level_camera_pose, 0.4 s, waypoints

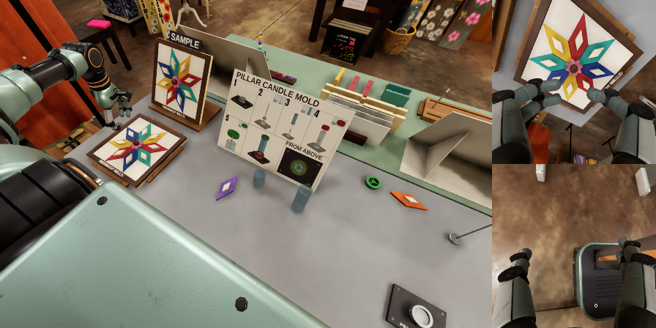R 181 923 -374, -45 78 -43, -84 -21 50, 126, tips 0 -75 146, 12 74 147, -12 74 147. L -430 551 566, 0 100 0, -3 0 -100, 34, tips 0 26 129, 12 -25 131, -12 -25 131. Base. Head 32 55. Camera 1553, 0 82 57, 100 0 0
R545731156455578457416479550126t500500500i500500500m500500500 L393638392500600500497500400034t500500500i500500500m500500500 B500500500 E500500

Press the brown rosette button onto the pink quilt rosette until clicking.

done
